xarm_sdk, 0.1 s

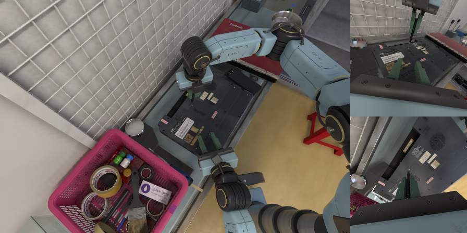R 314 -510 126, 1 0 -100, -99 -11 -1, 9. L 300 -341 104, 8 -94 -34, -100 -9 0, 34. Camera 413 -145 734, -3 -43 -90, -98 17 -5
right.set_servo_cartesian([313.9, -510.2, 125.8, -179.5, -0.1, -83.9])
right.set_gripper_position(69)
left.set_servo_cartesian([300.0, -341.0, 103.7, 179.2, -70.1, -84.3])
left.set_gripper_position(266)

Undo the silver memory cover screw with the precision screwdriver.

right.set_servo_cartesian([313.4, -509.7, 125.2, -179.5, -0.1, -110.8])
right.set_gripper_position(0)
left.set_servo_cartesian([300.0, -341.0, 104.1, 179.2, -70.1, -84.3])
